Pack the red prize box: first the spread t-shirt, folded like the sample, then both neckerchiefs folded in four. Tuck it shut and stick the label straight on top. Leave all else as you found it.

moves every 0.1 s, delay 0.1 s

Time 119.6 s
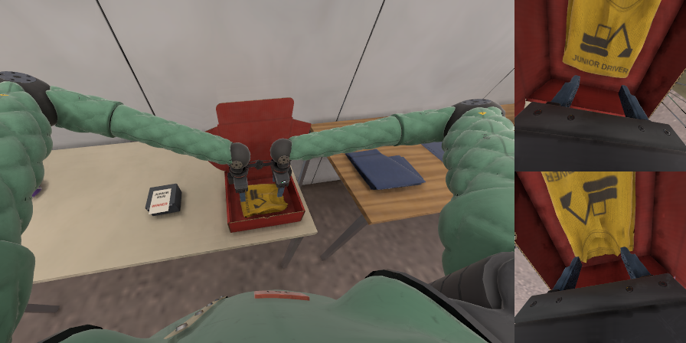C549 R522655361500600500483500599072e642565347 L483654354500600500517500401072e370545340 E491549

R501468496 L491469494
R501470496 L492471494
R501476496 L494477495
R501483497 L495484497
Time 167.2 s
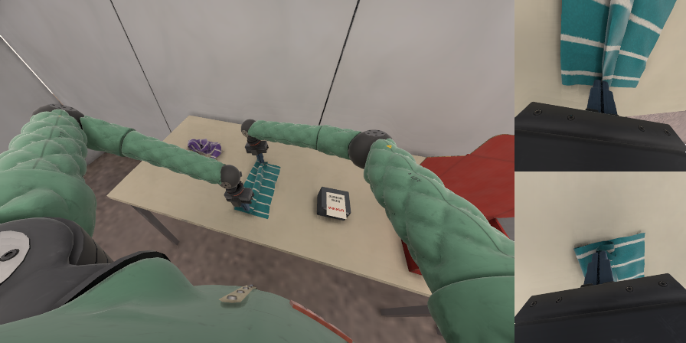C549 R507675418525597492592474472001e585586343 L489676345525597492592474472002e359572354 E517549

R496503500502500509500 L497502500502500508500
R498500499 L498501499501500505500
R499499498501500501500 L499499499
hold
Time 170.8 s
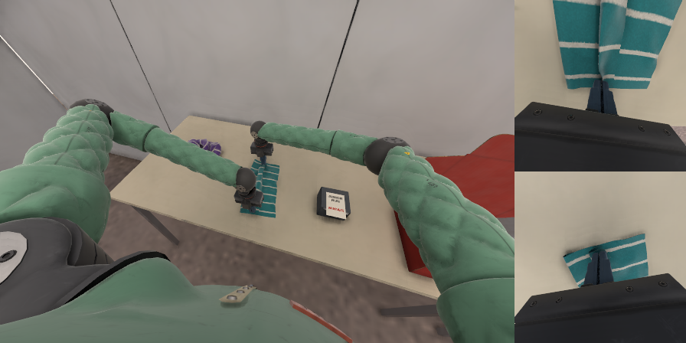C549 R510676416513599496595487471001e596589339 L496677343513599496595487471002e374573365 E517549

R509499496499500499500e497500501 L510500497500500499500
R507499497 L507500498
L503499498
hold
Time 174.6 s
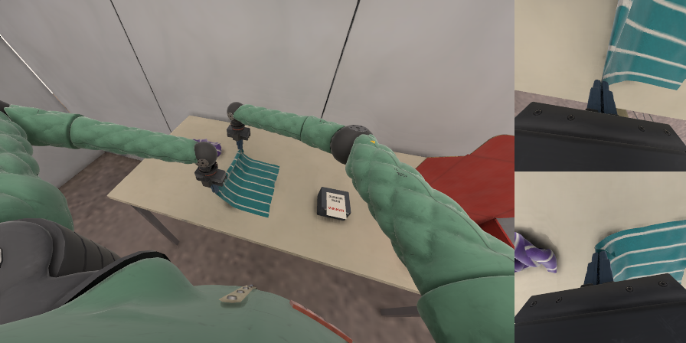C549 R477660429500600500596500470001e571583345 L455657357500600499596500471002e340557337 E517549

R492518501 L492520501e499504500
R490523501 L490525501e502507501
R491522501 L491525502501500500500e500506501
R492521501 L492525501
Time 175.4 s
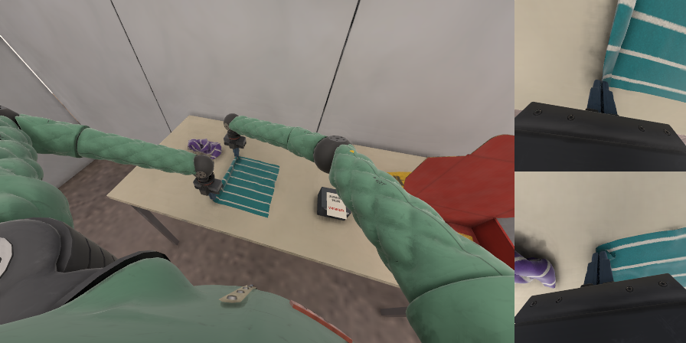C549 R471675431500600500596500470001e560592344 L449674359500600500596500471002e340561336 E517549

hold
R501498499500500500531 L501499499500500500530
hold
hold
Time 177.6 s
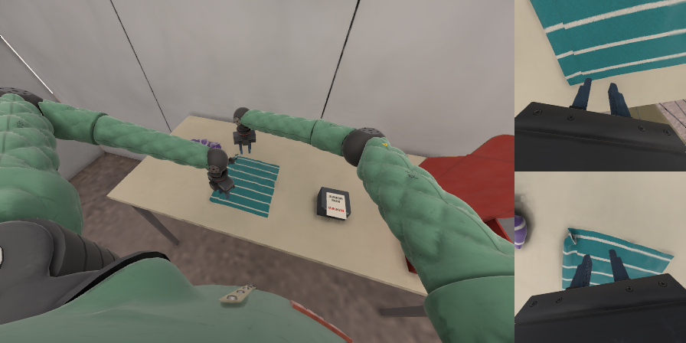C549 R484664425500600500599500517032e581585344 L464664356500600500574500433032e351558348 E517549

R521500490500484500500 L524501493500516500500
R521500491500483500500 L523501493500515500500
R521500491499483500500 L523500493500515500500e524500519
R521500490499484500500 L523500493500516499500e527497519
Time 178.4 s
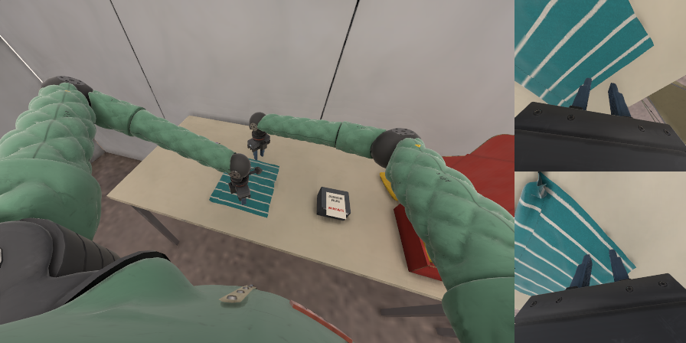C549 R502665417500600500578500563032e600582339 L484665351500600500534499406032e372558365 E517549

R521500490500483500500 L524501493501516500500
R521500491500484500500 L523500493500515500500
R520500491500484500500 L523500494500515500500
R520500490500484500500e513498495 L522500494500515500500
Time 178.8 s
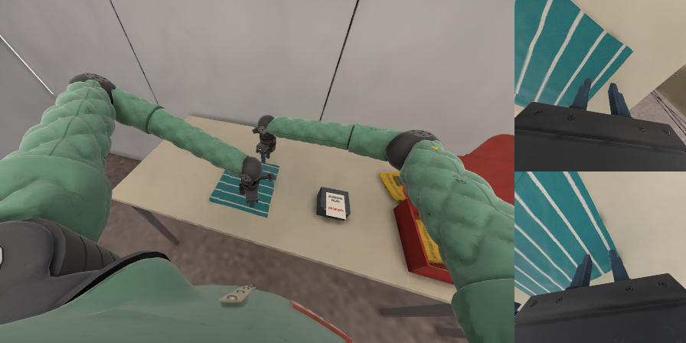C549 R513667413500600500557500582032e609582336 L495666348500600500507500400032e384558372 E517549

R521500490499484500500 L522500493500515500500e529499512
R520499491499485500500 L521500493500514500500e527499511
R517499493500487500500 L519500494500512500500e524500509
R512500494500490500500 L514500495500509500500e518502506
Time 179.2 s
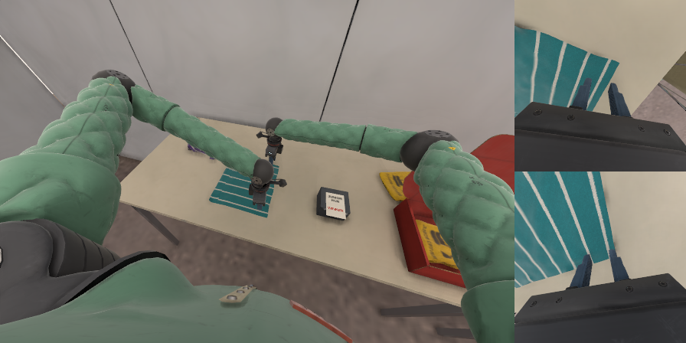C549 R521667409500600500536500593032e617579333 L504667346500600500485500401032e396558377 E517549

R508499495500494500500 L510499497500506500500e513501504
R505499497500497500500 L505499498500503499500e505500502
L502499498
R500499498
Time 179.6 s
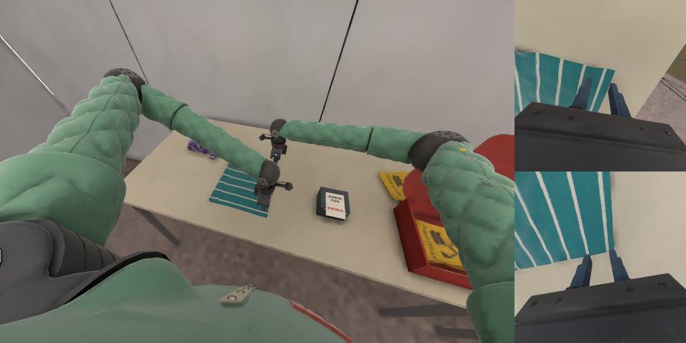C549 R525667408500600500525500597032e620578332 L508667345500600500475500403032e401557379 E517549

hold
hold
R501502499 L500502499
R501505499 L500505499
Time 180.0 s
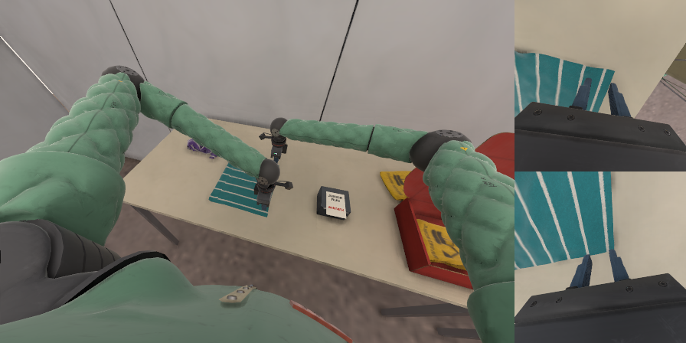C549 R525666408500600500525500597032e621578331 L508666345501600500475500403032e401556379 E517549

R501509498 L501509498
R501512498 L501512498
R501513498 L501514499
R501512498 L501514499
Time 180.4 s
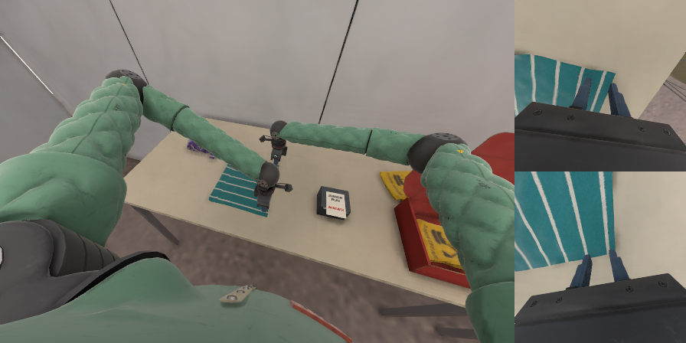C549 R525670408500600500525500597032e620581331 L509669345501600500475500403032e402559379 E517549

R501513498 L501514498
R501513498 L501512498
R501510498 L501510499
R501506498 L501507499
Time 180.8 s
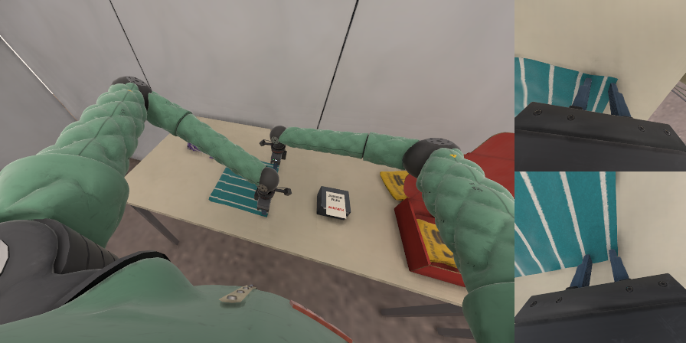C549 R525677407500600500525500597032e619584331 L509677345500600500475500403032e403563379 E517549

hold
hold
R501501499
hold
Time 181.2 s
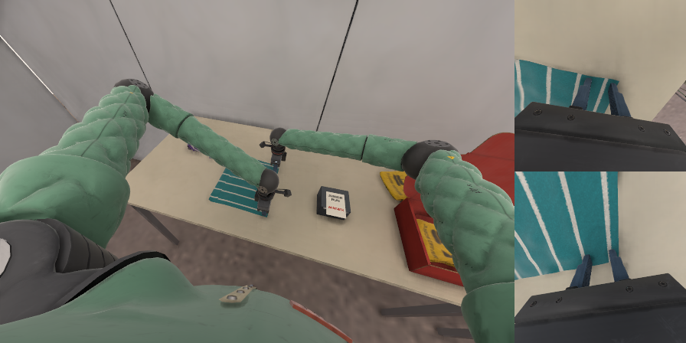C549 R525678408500600500525500597032e619586331 L509678345501600500475500403032e403565379 E517549

R501501499500500500497 L501501499500500501497
R501501498500500500496
R501501497 L501501500
R501501497500500500497 L501501501500500500497e502499501
R500501497
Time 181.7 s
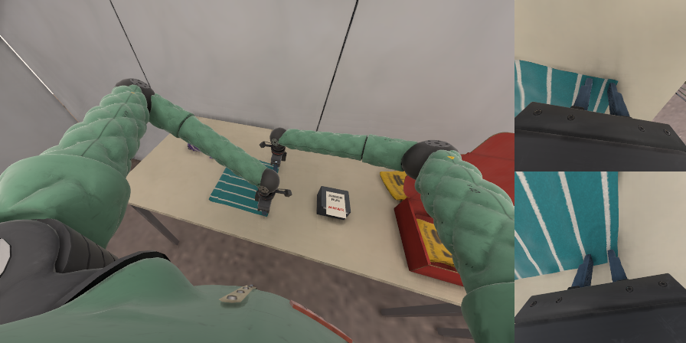C549 R525678407500600500525500597028e619586331 L509678345500600500475500403029e404565380 E517549

R500501497500500500497 L500501500500500500497
R500501496 L500501501
R500501496500500500497 L500501501500500500497
L501501501
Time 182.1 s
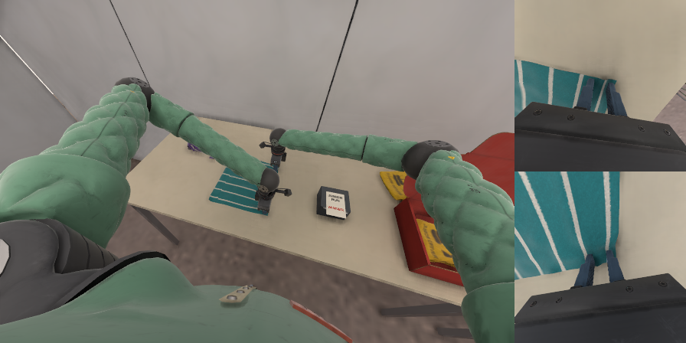C549 R525678407500600500525500597023e619586331 L509678346500600500475500403023e404564380 E517549

R500501497500500500497e495502502 L501501500500500500497
R500501496 L500501500
R500501496500500500497 L500501501500500500497
hold
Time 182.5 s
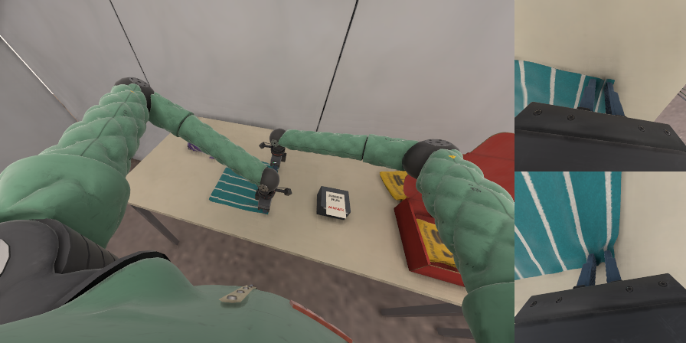C549 R525678406500600500525500597017e619585331 L509678346500600500475500403018e404564380 E517549

R500501497500500500497 L501501501500500501497
R500501496
R500501496500500500497 L501501500500500500497
L500501501
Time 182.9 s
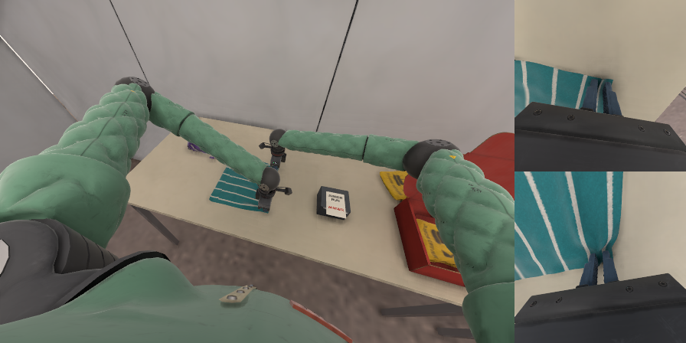C549 R525678405501600500525500597011e620585331 L510678347500600500475500403012e404564380 E517549

R500501497500500500497 L500501501500499500497
hold
R500501497 L501501501
R500501496
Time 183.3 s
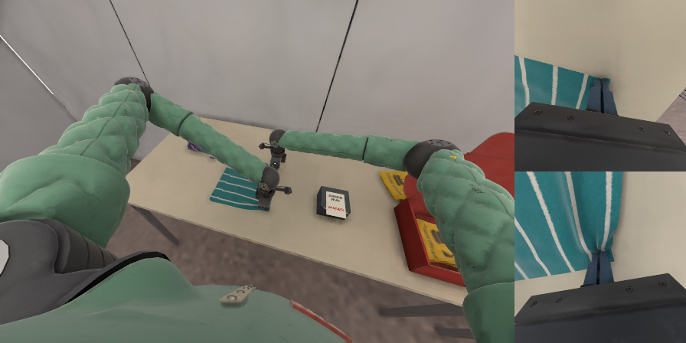C549 R525678405501600500525499597002e620585331 L510678348500600499475499403002e404564380 E517549

L501501501
R500501497 L500501501501500500496
R500501497
hold
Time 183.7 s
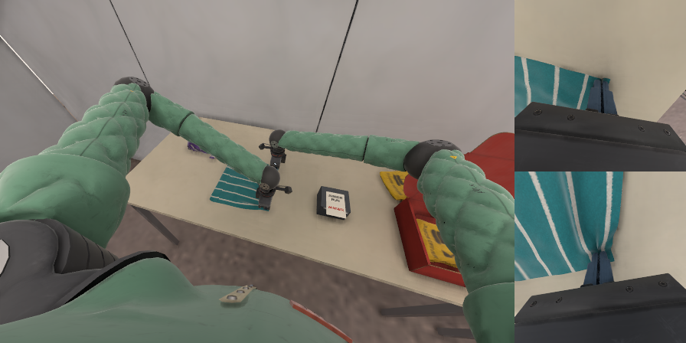C549 R524678404501600500525499597002e620585331 L510678349500600500475500403002e404563380 E517549

L500501499500500501508
hold
hold
L500501499500500500500
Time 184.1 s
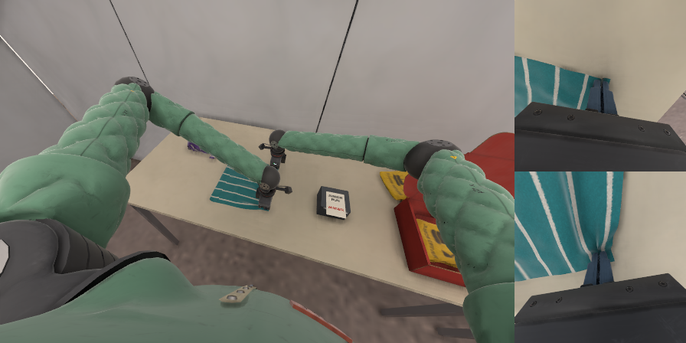C549 R524678404501600500525499597002e620585330 L510678349500600500475500403002e404563380 E517549

hold
hold
R501501498499500500497 L500501499500500500504
hold
hold
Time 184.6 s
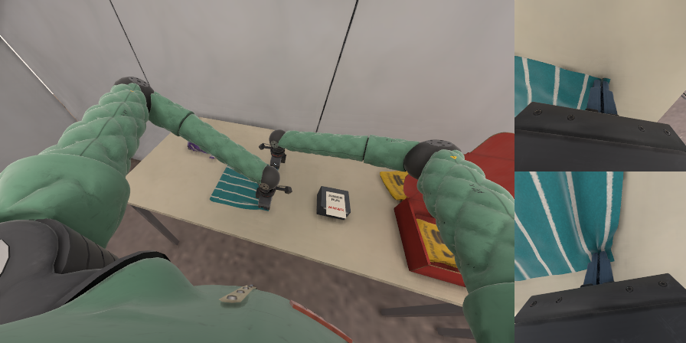C549 R524678404501600500525500597002e620585330 L510678349500600500475500403002e404563380 E517549

R500501498500500500504
hold
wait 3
R501496498499500498500 L500496499500500498500
R502491498499501495500 L500491499499501495500
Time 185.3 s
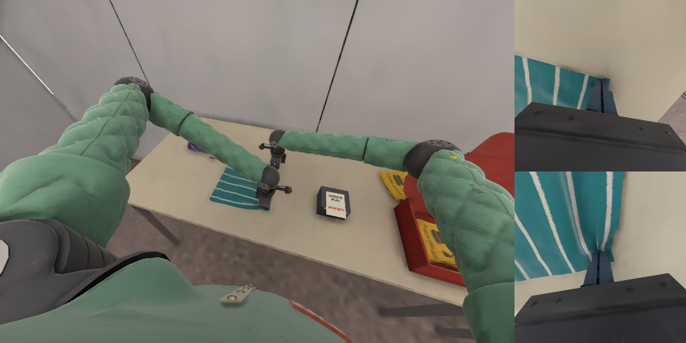C549 R524678404501600500525500597002e620585330 L510678349501600500475500403002e404563380 E517549

R502482498498501492500 L500483499498501492500
R503475497497501490500 L500476498497501490500
R503471497496502487500e478478515 L501471497496501487500e468490488
R504468497496502485500e475476516 L502468498496502486500
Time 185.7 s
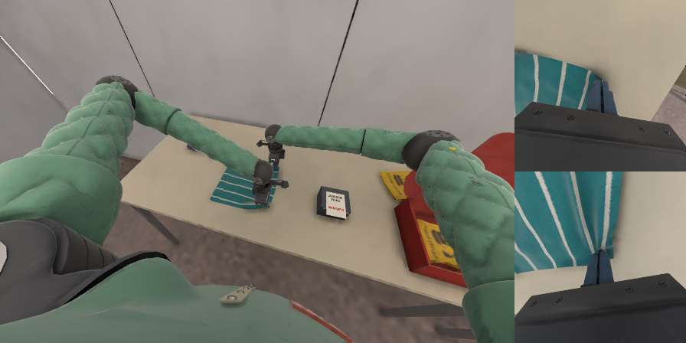C549 R526671403513599496527500596002e617579333 L510671348514599496473500404002e394561376 E517549

R505466498496501485500e476477514 L503467498496502486500
R507467497496501487500e480480511 L505468497496501487500
R509468497497501489500e484480509 L507468497497501488500
R509468497497501490500 L508469497497501490500
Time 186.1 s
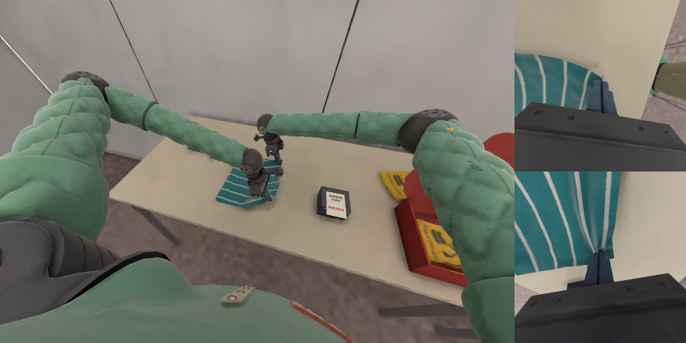C549 R528657402533594490529500596002e610568339 L512657348533594490471500404002e380557370 E517549

R510468496497500490500 L510469496497500491500
R510468496497500491500 L511468496497500491500
R510467496497500491500 L510467496498500491500
R510467496497500491500e481461507 L510468495498500491500e489494494
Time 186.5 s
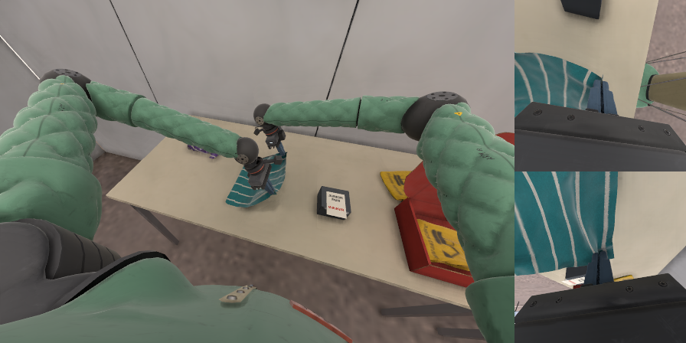C549 R532643401546588486529500596002e607558340 L515643347546588486471500404002e373554366 E517549

R509467496497500491500e475445507 L510469495497500491500e491494495
R509466496498501492500e477455505 L509469495497500492500e492496496
R510468495498501492500e480461502 L511468495498500492500e494495495
R513468495498500493500e484466500 L513468495498500493500
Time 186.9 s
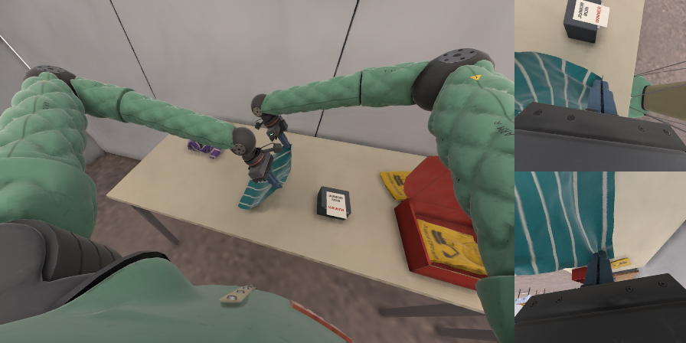C549 R536630400557580482530500596002e602538342 L519629345557580483471500404002e368551363 E517549

R513467495498500495500e492476498 L514468495498500494500
R514468495498500496500e497482497 L514469495498500495500
R514471495499500497500e493474496 L514471494499500497500
R513470495499500497500e491470495 L514471494500500498500
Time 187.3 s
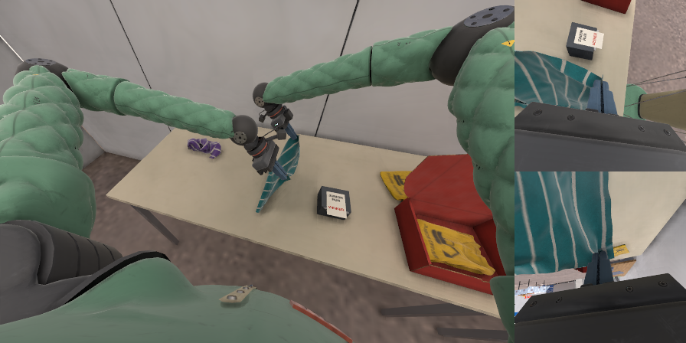C549 R542616398563575481529500596002e600523340 L525616344563575481471500404002e368547363 E517549

R513469494499500497500e496478495 L514471493499500497500
R514470494499500497500e503487495 L515470494499500497500
R515470495e504489495 L515471494499500498500
R514472495499500498500e502488495 L514472494499500498500
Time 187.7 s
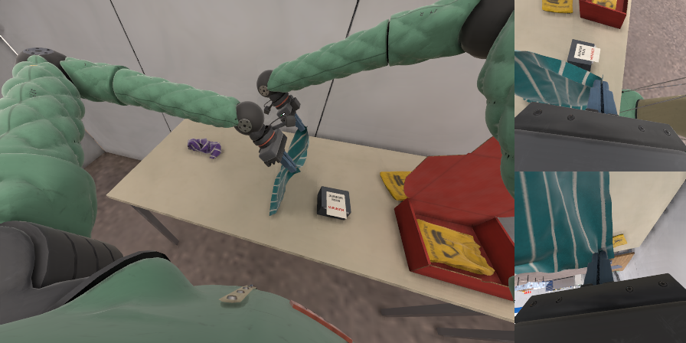C549 R548604397566572480529500596002e601510336 L531604342566572480471500404002e372542365 E517549

R513474495e495482495 L513474495500501497500
R511476495500500498500e489477494 L511477495
R507481496500501498500e490485497 L508482495500500498500
R505487497e494496500 L506487496
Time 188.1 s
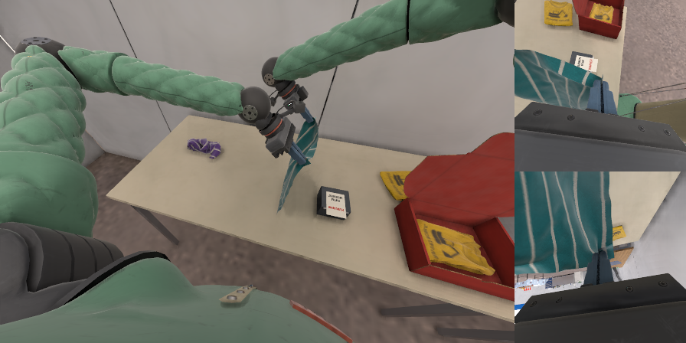C549 R552594395568571479529500596002e601499331 L535594341568570479471500404002e374537366 E517549

R503493498500500499500e497504503 L504493498
Re497507504
hold
hold
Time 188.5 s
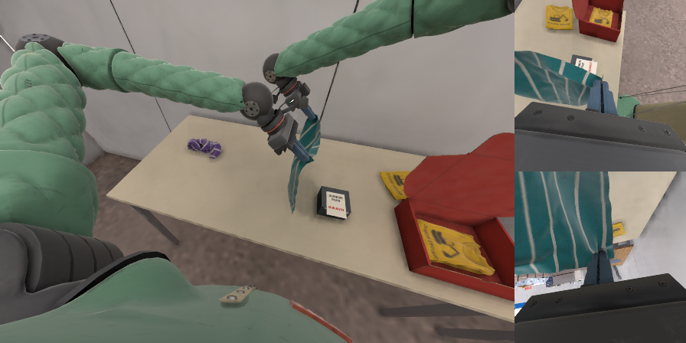C549 R553591395569569479529500596002e601496330 L537591340569570479471500404002e376536367 E517549

hold
hold
R501498497 L501499497
hold
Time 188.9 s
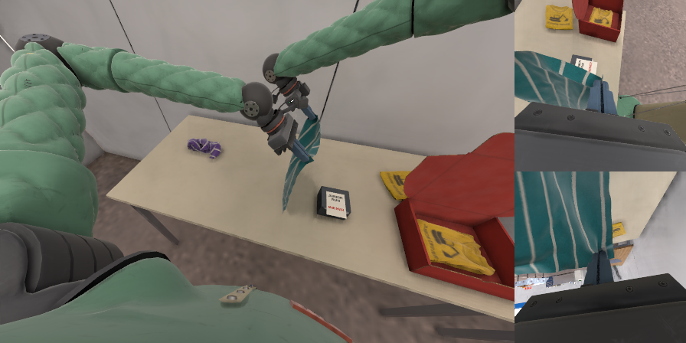C549 R553591395569569479529500596002e601496330 L536591340569569479471500404002e376536366 E517549

hold
hold
hold
hold
